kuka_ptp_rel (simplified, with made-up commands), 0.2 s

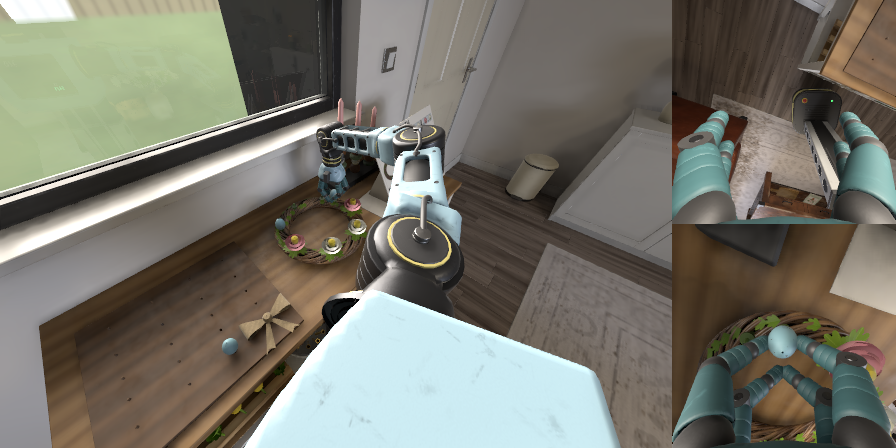R joints 95 91 -111 65 -84 76 -27, 349 -667 68, 0 0 -100, -100 -2 0, 23, tips 19 -20 130, 19 18 131, -19 4 130, -19 -6 130. L joints 119 81 -92 126 -70 108 -42, 345 305 283, 0 0 -100, 0 -100 0, 112, tips 19 66 131, 19 -66 131, -19 -66 131, -19 66 131. Torso joints 699. Base. Head -67 45. Camera 84 -76 582, 27 -65 -71, -92 -39 0

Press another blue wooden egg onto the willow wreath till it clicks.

R: PTP_REL {A1 -0.91, A2 -0.54, A3 -0.63, A4 -0.55, A5 0.89, A6 -1.29, A7 -0.21}
R: GRIP(7.6)
R: SET_thumb({thumb_x 0.0, thumb_y 1.6, thumb_z -1.5})
R: SET_index({index_x 0.0, index_y -2.5, index_z -2.5})
R: SET_middle({middle_x 0.0, middle_y -2.0, middle_z -2.5})
R: SET_ring({ring_x 0.0, ring_y 2.0, ring_z -2.5})
